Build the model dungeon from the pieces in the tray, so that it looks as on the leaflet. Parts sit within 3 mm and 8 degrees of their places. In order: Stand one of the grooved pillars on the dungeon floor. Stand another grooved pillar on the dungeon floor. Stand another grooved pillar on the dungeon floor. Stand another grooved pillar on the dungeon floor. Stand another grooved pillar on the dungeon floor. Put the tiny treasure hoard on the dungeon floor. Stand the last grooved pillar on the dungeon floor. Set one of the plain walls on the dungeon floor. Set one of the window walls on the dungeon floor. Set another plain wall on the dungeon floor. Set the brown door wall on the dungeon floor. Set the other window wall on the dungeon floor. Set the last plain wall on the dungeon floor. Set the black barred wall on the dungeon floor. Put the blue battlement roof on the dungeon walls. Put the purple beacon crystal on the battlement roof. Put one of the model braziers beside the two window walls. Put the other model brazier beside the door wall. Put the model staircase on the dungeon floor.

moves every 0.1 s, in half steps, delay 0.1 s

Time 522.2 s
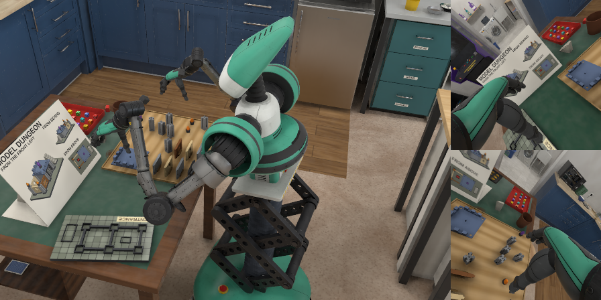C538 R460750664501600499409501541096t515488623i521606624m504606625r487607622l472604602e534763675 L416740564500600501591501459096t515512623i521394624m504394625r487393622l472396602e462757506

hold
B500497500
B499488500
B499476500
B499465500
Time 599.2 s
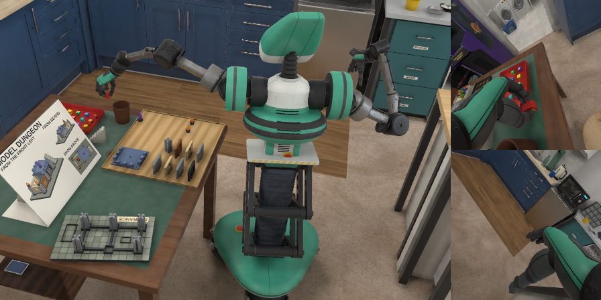C538 R661739700500600500483500599096t515488623i521606624m504606625r487607622l472604602e694761640 L375782717500600500600500504015t515469624i524439626m507438626r490458557l478459552e455701664

L544454491498536499500
L546480491498538499500
L547496494500538500500
L549504495500538500500
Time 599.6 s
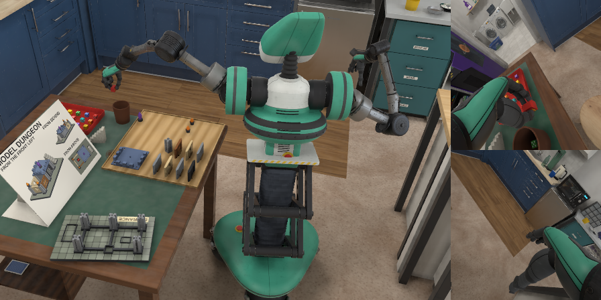C538 R661739700500600500483500599096t515488623i521606624m504606625r487607622l472604602e694761640 L384773715500600499598500478015t515469624i524439626m506438625r490457556l478458551e459687653

L549506495501538498500
L549508495501536498500
L549508495500536500500
L549508495498538499500
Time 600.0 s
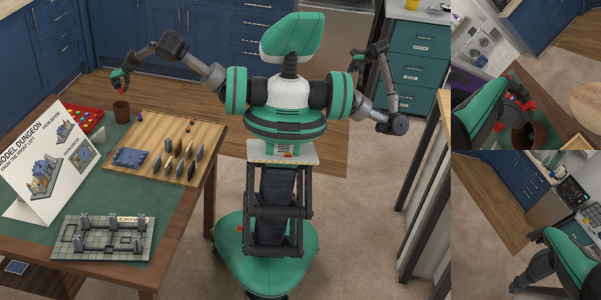C538 R661739700500600500483500599096t515488623i521606624m504606625r487607622l472604602e694761640 L395775714500600500588500452015t515469624i524439626m506438625r490457556l478458551e460683645

L549508495498538499500e500498460
L547510494501538498500e496504458
L548508492501538498500e494510453
L548508492499538497500e490520447
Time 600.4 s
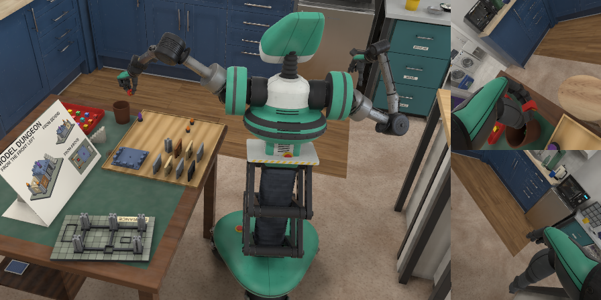C538 R661739700500600500483500599096t515488623i521606624m504606625r487607622l472604602e694761640 L405777713500600500571500430015t515469624i524439626m506438625r490457556l478458551e460682637

L550510493498538499500e488526446
L549510495500538500500e487530448
L549510495500538500500
L550510493499538497500
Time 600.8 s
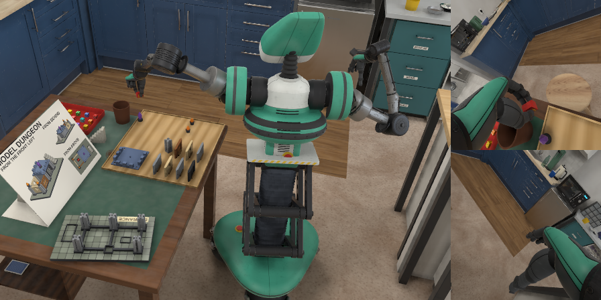C538 R661739700500600500483500599096t515488623i521606624m504606625r487607622l472604602e694761640 L416778712500600500549500413015t515469624i524439626m506438625r490457556l478458551e458686626

L550508493499538497500
L549508495501538498500
L549510495500538500500
L549508495500538500500
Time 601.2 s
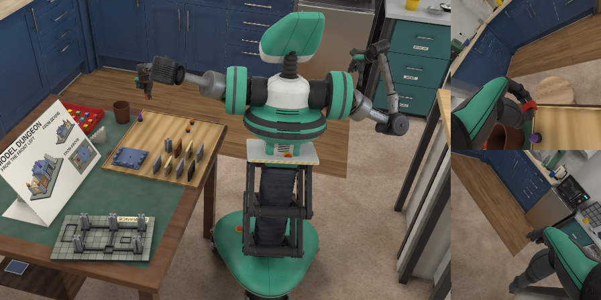C538 R661739700500600500483500599096t515488623i521606624m504606625r487607622l472604602e694761640 L426780711500600500523500403015t515469624i524439626m506438625r490457556l478458551e457694617

L549508495501538498500
L549508495501538498500
L549508495498538499500
L549508495498538499500
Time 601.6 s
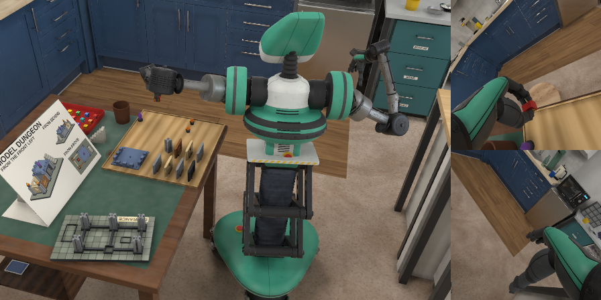C538 R661739700500600500483500599096t515488623i521606624m504606625r487607622l472604602e694761640 L437782710500600500496500400015t515469624i524439626m506438625r490457556l478458551e455701611

L549508495500538500500
L547508494501536498500
L542506496501532498500
L533506497500524500500
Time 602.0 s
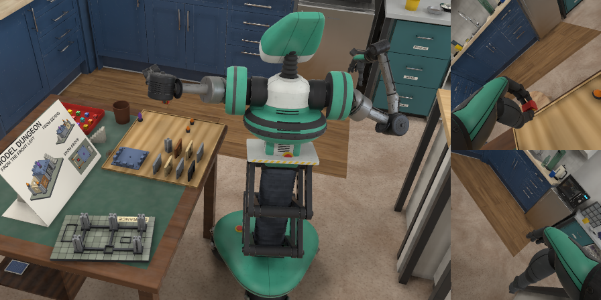C538 R661739700500600500483500599096t515488623i521606624m504606625r487607622l472604602e694761640 L447783709500600500469500405015t515469624i524439626m506438625r490457556l478458551e454706610

L522506498500518500500
L511504498
hold
hold
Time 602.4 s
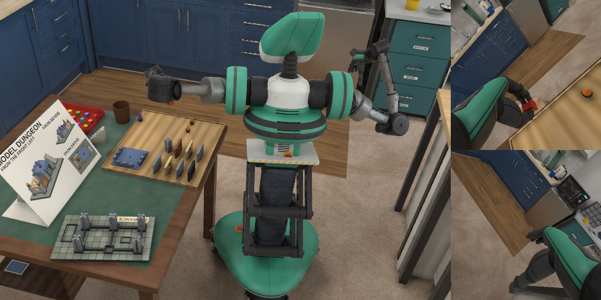C538 R661739700500600500483500599096t515488623i521606624m504606625r487607622l472604602e694761640 L451784709500600500459500409015t515469624i524439626m506438625r490457556l478458551e454708610

hold
R499494497 L500492500
R499478497e497482501 L500476500e497486497
R501460498502500501500e495464496 L500460500e494470493
R501452496e495454492 L499452497e491458495
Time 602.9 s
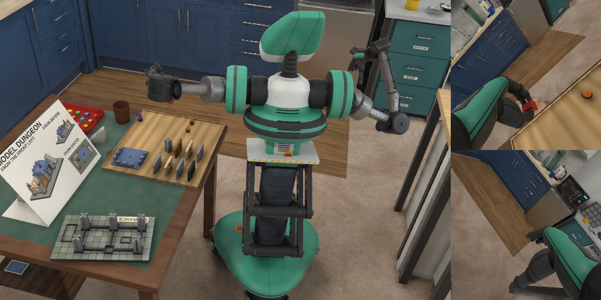C538 R661736700499600500483500599096t515488623i521606624m504606625r487607622l472604602e694759640 L451781709500600500459500409015t515469624i524439626m506438625r490457556l478458551e454707610

R499462497e495458490 L500462496e492460499
R499474502e496468492 L500474500e493470502
R500490504498500499500e497486497 L500492504e496484505
R500502504 L501502503
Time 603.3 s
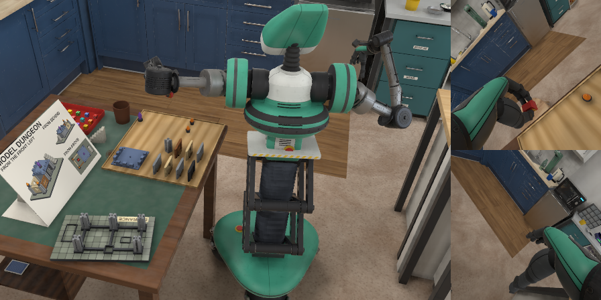C538 R661729700499600501483499599096t515488623i521606624m504606625r487607622l472604602e693750638 L451774708500600500459500409015t515469624i524439626m506438625r490457556l478458551e452699609

hold
hold
hold
hold
